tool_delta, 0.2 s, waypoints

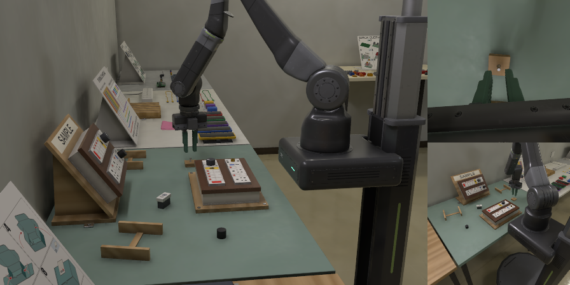R -83 481 1534, 0 100 0, 95 0 30, 20. Base. Camera 544, 0 29 96, 100 1 0

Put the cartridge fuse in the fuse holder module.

R499500511 B500500500
